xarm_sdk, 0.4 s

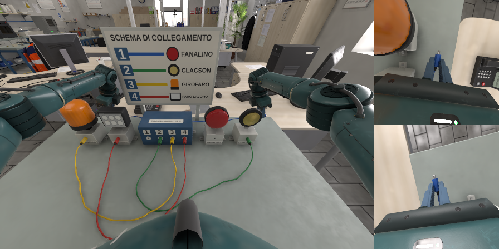R 642 -382 75, -1 -40 -92, -100 -1 2, 13. L 640 392 88, 10 33 -94, 99 -8 8, 13. Base. Head 0 40. Camera 114 0 450, 77 0 -64, 0 -100 0
right.set_servo_cartesian([642.0, -382.4, 75.2, 179.0, -23.7, -89.0])
right.set_gripper_position(97)
left.set_servo_cartesian([640.5, 391.8, 87.6, 175.3, -19.6, 86.7])
left.set_gripper_position(98)
base.move(0.0, 0.0, 0.0)
head.move(0.2, 40.1)

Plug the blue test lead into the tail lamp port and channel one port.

right.set_servo_cartesian([624.6, -378.6, 147.6, 178.8, -23.7, -89.1])
right.set_gripper_position(3)
left.set_servo_cartesian([624.5, 390.3, 164.5, 175.6, -18.1, 87.0])
left.set_gripper_position(0)
